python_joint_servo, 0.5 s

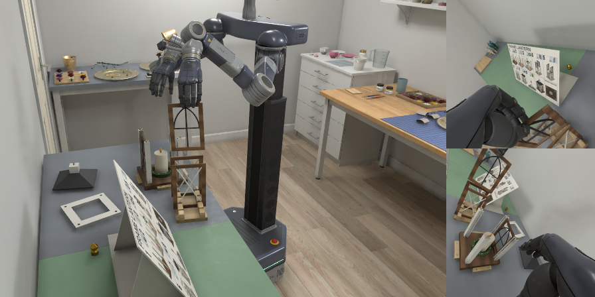R joints 32 64 -63 119 47 -85 33, 454 -25 1138, 17 11 -98, 80 56 20, 96, tips 15 -10 124, 21 104 125, 4 104 125, -12 104 122, -27 101 104. L joints 38 84 -47 75 29 -114 57, 587 362 1224, 0 0 -100, -62 -79 0, 0, tips 15 -40 125, 21 -55 125, 4 -54 123, -12 -61 122, -28 -63 110. Torso joints 662. Base. Camera 1233 1448 1647, -54 -73 -42, -81 59 2
right.servo_j([0.564, 1.123, -1.099, 2.081, 0.820, -1.484, 0.582])
right.gripper.move(0.096)
right.move_thumb(0.015, -0.010, 0.124)
right.move_index(0.021, 0.104, 0.125)
right.move_middle(0.004, 0.104, 0.125)
right.move_ring(-0.012, 0.104, 0.122)
right.move_little(-0.027, 0.101, 0.104)
left.servo_j([0.660, 1.472, -0.826, 1.306, 0.503, -1.993, 1.002])
left.gripper.move(0.000)
left.move_thumb(0.015, -0.040, 0.125)
left.move_index(0.021, -0.055, 0.125)
left.move_middle(0.004, -0.054, 0.123)
left.move_ring(-0.012, -0.061, 0.122)
left.move_little(-0.028, -0.063, 0.110)
torso.move(0.662)
base.move(0.000, 0.000, 0.000)

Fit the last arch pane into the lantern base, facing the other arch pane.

right.servo_j([0.565, 1.122, -1.100, 2.081, 0.819, -1.484, 0.581])
right.gripper.move(0.095)
right.move_thumb(0.015, -0.009, 0.124)
right.move_index(0.021, 0.103, 0.125)
right.move_ring(-0.012, 0.105, 0.122)
right.move_little(-0.028, 0.103, 0.103)
left.servo_j([0.706, 1.558, -0.808, 1.403, 0.776, -1.954, 0.831])
left.move_thumb(0.016, -0.054, 0.120)
left.move_index(0.021, -0.050, 0.123)
left.move_middle(0.004, -0.048, 0.120)
